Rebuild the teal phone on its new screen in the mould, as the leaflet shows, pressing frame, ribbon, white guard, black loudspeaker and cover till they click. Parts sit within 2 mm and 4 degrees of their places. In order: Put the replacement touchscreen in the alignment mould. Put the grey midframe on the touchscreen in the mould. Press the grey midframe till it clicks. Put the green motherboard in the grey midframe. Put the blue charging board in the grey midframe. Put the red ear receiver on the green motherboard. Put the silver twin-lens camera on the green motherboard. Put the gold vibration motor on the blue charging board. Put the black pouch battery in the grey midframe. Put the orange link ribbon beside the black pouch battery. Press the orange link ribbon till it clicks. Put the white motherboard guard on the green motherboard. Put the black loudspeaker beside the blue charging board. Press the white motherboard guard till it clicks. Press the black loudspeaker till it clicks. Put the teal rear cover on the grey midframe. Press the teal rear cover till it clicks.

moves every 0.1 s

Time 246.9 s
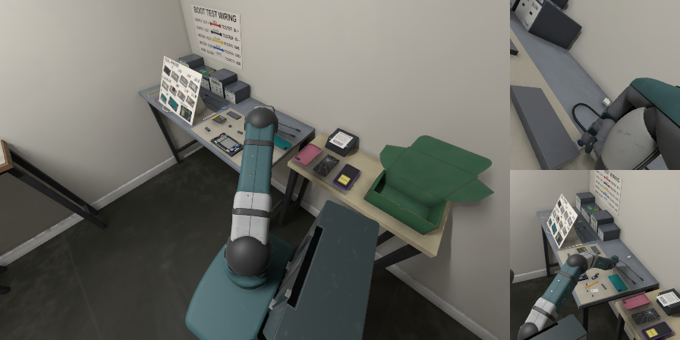C550 R516663480497594535517466592000t521544580i517549625m506544575e510576362 E441550

R507502489499501500500
R507502489499502501500
R507502489
R507502489500501500500
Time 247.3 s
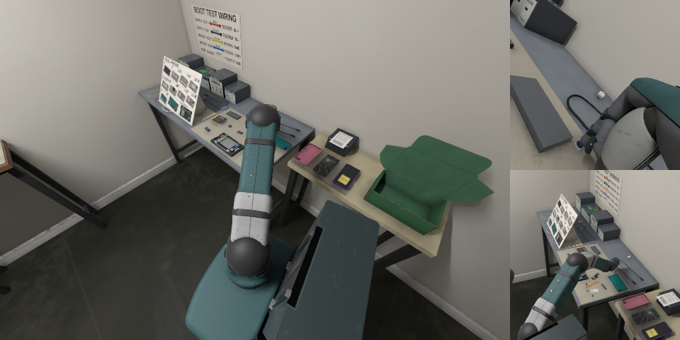C550 R519663476497594535519466592000t521544580i518546624m506544575e511572360 E441550

R506501490i500501500
R505499491499501500500
R503491494i500501500
R502481498
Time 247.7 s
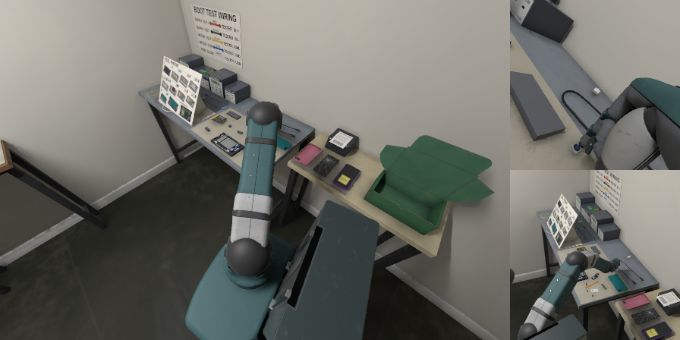C550 R521661472498594535520466592000t521544580i518545624m506544575e512569358 E441550

R501474500i500501500
R500474500
R500484499
R500494500i500501500
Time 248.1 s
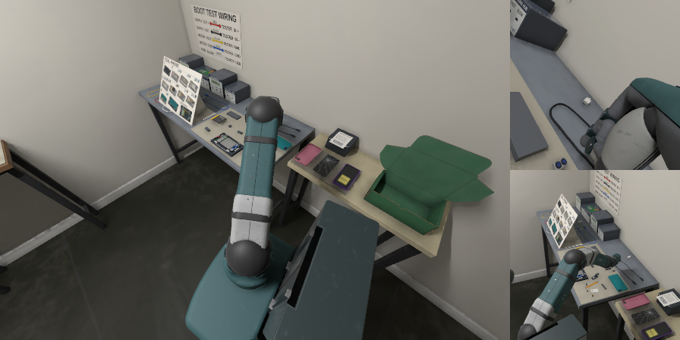C550 R521652472498594535520466592000t521544580i518545623m506544575e511564355 E441550

hold
hold
Ri499505502
Rt500501508i498513504
Rt498493528i497531505
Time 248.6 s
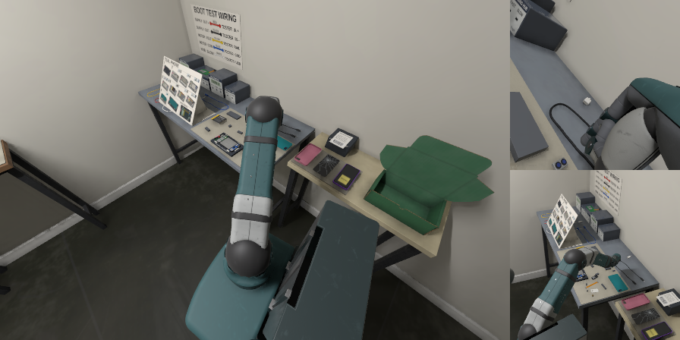C550 R521652473498594535520466592000t521544582i517549625m506544575e511564355 E441550

Rt495469543i497546502
Rt495450534i499544498
Rt496452515i500534495
hold
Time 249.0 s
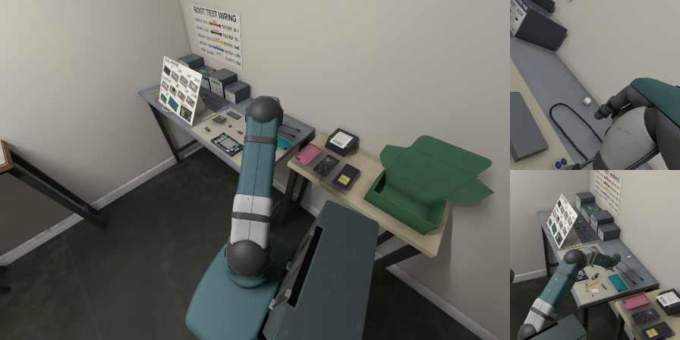C550 R521652473498594535520467592055t516501625i515599626m506544575e511564355 E441550

Rt499487498
Rt500495499
hold
R500500500500501501500t500510501i500494501
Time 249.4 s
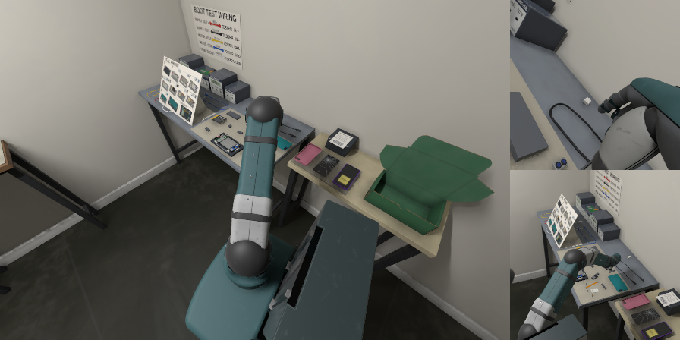C550 R521652473498594535520467592071t515488623i515605624m506544575e511564355 E441550

R501502499499505507500t500511501i500489501
R503506498498510513500t500513501i500487501
R505510498497516521500t500510497i500491499
R505513497497520526500t500511490i500490490
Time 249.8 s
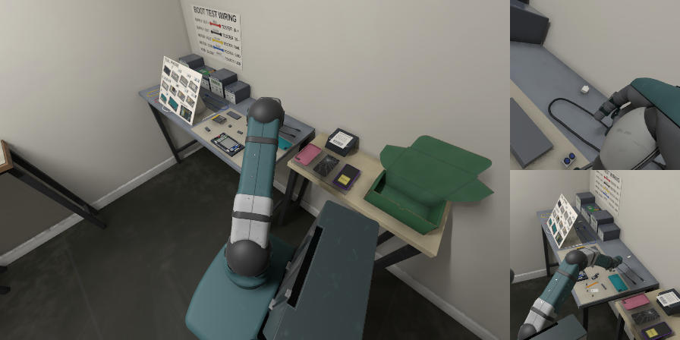C550 R522656472481593533543478587047t515505623i515590625m506544575e512565355 E441550

R505512497497522527500t501513483i501488483
R505512496497520524500i501490484
R503513497498513515500t501511491i501491491
R502513499499506507500t499505498i499500500
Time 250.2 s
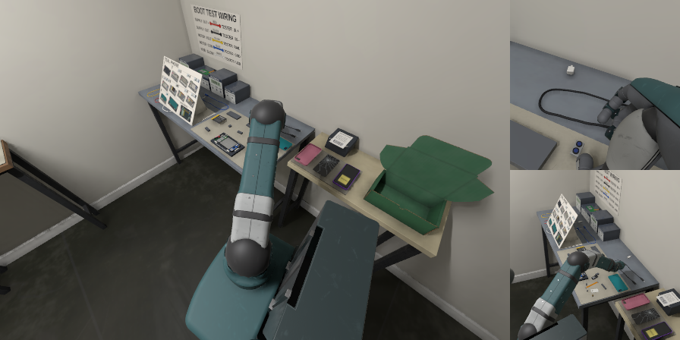C550 R523661471464586536567497574026t517518607i516575608m506544575e514568357 E441550

R501508500t500509497i501493497m500500498
Rt500503499i501495499m500500499
Ri501497499
Ri500498501m500500501
Rt500501500
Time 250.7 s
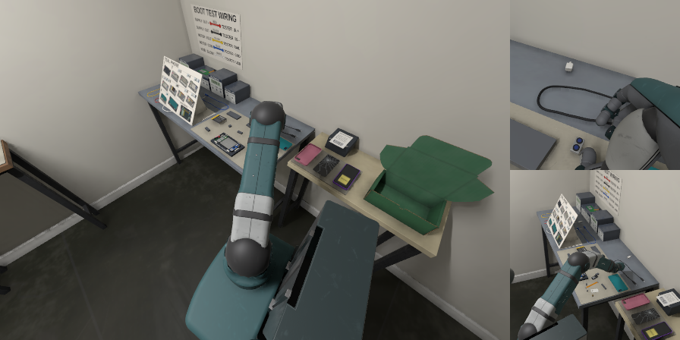C550 R523662471463586536568498574020t517523606i517571608m506544574e514569357 E441550

Rt500500499i500496499
Rt501508498i502491497m500500497
Rt500501500i500501500m500499500
Rt500499501m500500501
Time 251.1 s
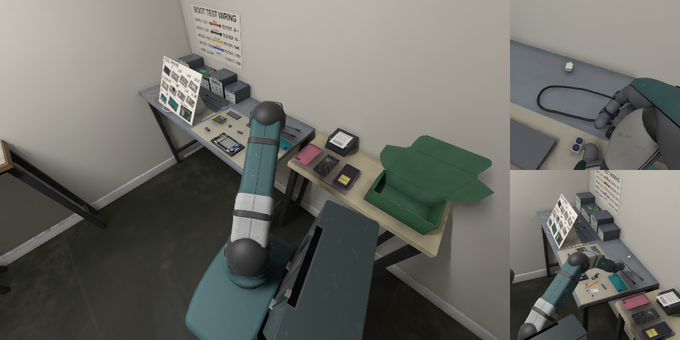C550 R523662471463586536568498574014t517526605i518567607m506543573e514569357 E441550

hold
hold
hold
R496505505
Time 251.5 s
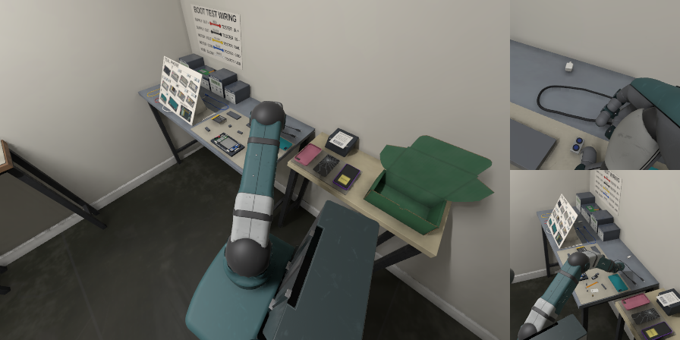C550 R523662471463586536568497574018t517524606i517570607m506544574e514569358 E441550

R492510510499499501500
R493513508
R497512503
R500507500
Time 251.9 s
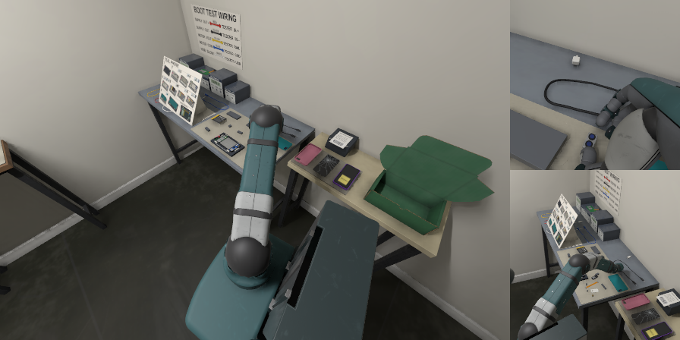C550 R520668473462586535567499574018t517524606i517570607m506544575e513573360 E441550

hold
R500500500
hold
Rt501505500i501495500
hold
Ri500495500
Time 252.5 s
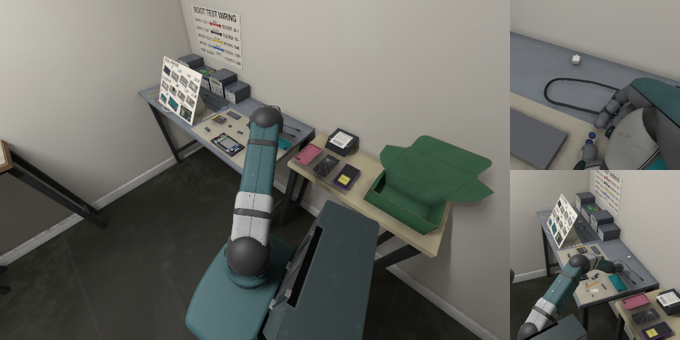C550 R520668473462586535567499574013t517527606i518566608m506544575e513574360 E441550

Ri500495500
Rt500501500i500495500
Rt500502500i501495500
Rt500503500i501495500
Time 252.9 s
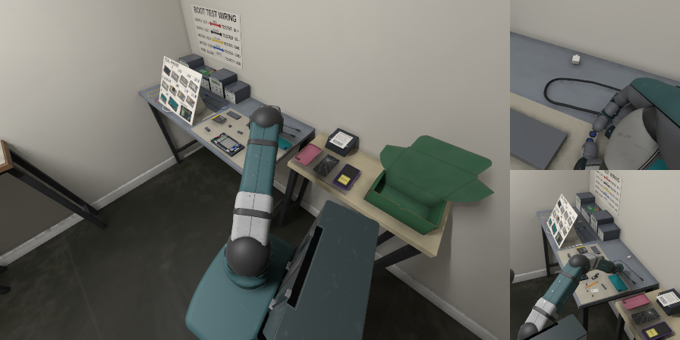C550 R520668473462586535567499574008t518530606i518561608m506544574e513574360 E441550

Rt500504500i500495500
Rt500500499i500499499
Rt500502498i500497498m500500497
hold
Rt500504499m500500497
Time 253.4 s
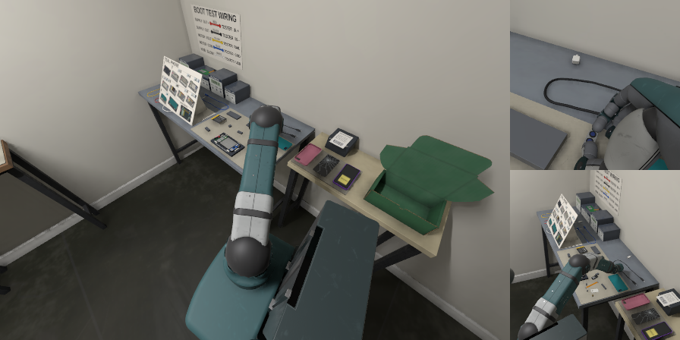C550 R520668473462586535567499574007t518530607i518561608m506544572e513574360 E441550

Rt500503499i501496499m500500497
Ri501496498m500500497
Rm500500497
R500500500
R500496500m500500498
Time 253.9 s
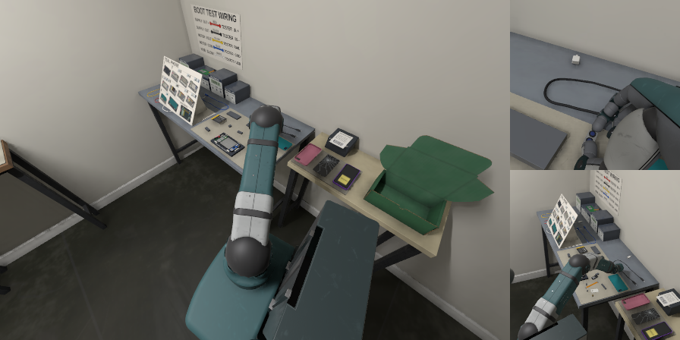C550 R520668473462586535567499574007t518530607i518561608m506544568e513574360 E441550

R500492500
hold
hold
R500499500
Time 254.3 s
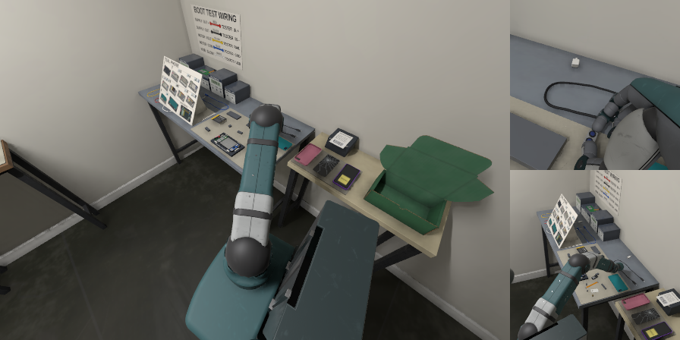C550 R520666473462586535567499574007t518530607i518561608m506544567e513573360 E441550

R500499500
hold
hold
R500489500
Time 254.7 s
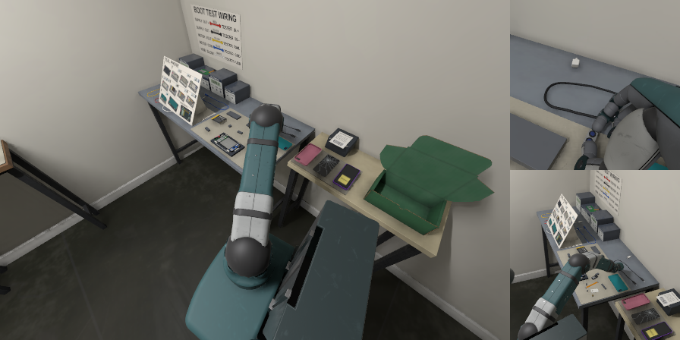C550 R520665473462586535567499574007t518530607i518561608m506544567e513572360 E441550

R501478498
R508473486500502500500
R516477472500504500500
R522483460501505500500
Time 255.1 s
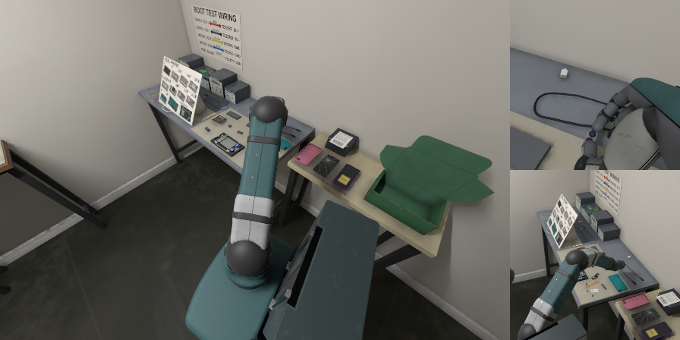C550 R525655465464585537570498572007t518530607i518561608m506544567e514563354 E441550

R524491453501506500500
R523494452500506501500
R521495455499506501500
R516497464500504500500
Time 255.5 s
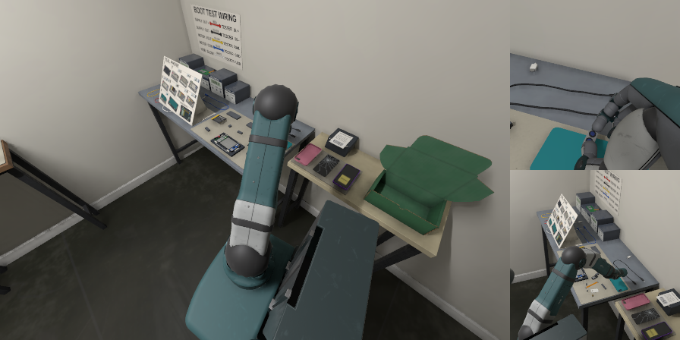C550 R535652446466585541576498565007t518530607i518561608m506544567e517551343 E441550

R510498475500503500500
R505500488
R502500496
hold
hold
